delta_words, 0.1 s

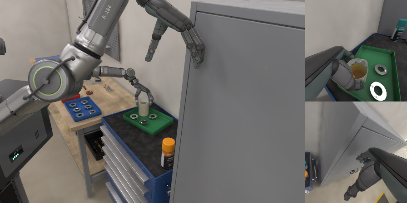R 63 188 597, 0 100 0, 98 0 -18, 114, tips 18 -13 147, 25 124 148, 5 125 149, -15 125 145, -33 123 122. L -41 790 1398, 0 87 -50, -100 0 0, 70, tips 19 -14 148, 25 -101 149, 5 -101 149, -15 -95 145, -32 -97 130. Camera 883, 2 48 88, 100 -3 0

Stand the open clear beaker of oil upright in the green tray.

R right 0 tipaway 0 L right 0 tipaway 0 open 1t500500500i500499500m500499500r500499500l500500500
